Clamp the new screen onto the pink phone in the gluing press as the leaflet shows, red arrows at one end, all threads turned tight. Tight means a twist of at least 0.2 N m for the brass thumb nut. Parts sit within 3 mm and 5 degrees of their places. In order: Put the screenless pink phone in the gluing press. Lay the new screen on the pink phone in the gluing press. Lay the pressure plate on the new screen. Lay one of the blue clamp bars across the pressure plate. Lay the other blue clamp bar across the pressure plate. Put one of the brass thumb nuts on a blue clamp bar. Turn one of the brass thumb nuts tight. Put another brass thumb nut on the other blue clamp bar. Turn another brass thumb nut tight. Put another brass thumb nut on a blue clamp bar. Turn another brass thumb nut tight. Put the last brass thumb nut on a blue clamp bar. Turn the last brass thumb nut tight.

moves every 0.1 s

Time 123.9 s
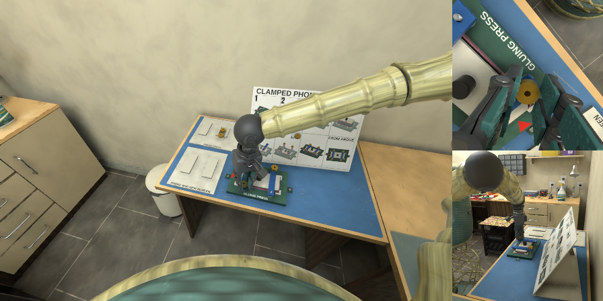C547 R516642344499600500402499480023e627539334 E500546

R500500500500552499490e496494500
R500500500500553499500
R500500500500553500500e497493499
R500500500500552499500e497494500
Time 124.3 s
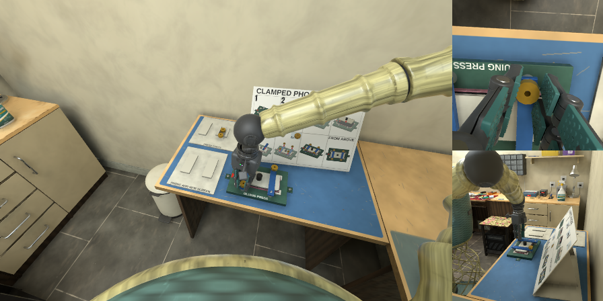C547 R515642344499600500417499555022e625536334 E500546

R500500500500552499500e496494500
R500500500500553500500e496492499
R500500500500553500500e496491499
R500500500500552499500e495492500
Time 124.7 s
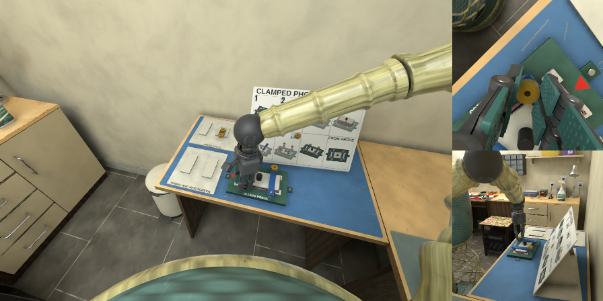C547 R515642344499600500480500598022e624533333 E500546

R500500500500552499500e495493500
R501500500500553499500
R501500499500553500500e495490498
R501500499500552499500e496493499
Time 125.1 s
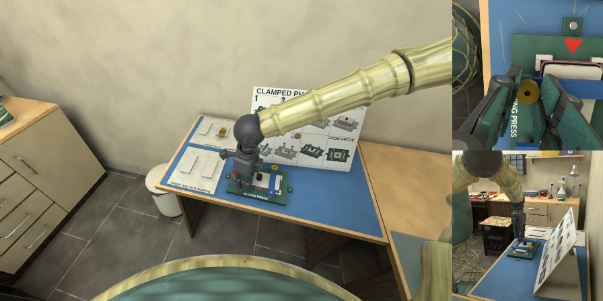C547 R516642344500600500555500584023e622529333 E500546

R500500499500553499500
R500500500500554500500e494491499
R500500500500544500500
R500500500500485500500e500501500
